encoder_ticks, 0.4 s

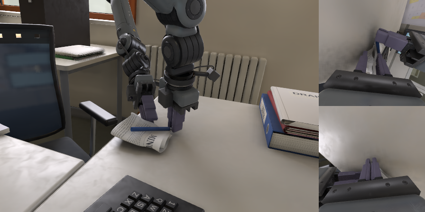R joints 68 -1 -111 38 -49 13 -88, 559 2 26, -1 27 -96, 68 -70 -20, 6. L joints 46 31 -102 77 7 5 -36, 492 4 28, 40 -77 -50, 23 -44 87, 27. Torso joints 470. Base. Camera 599 -557 291, -14 92 -36, 98 18 7
2819,2031,783,2481,1486,2192,1051,6,2569,2401,891,2920,2132,2101,1639,27,470,0,0,2048

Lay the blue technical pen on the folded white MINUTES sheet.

2816,2050,792,2506,1499,2181,1050,4,2568,2400,890,2918,2131,2098,1638,28,470,0,0,2048
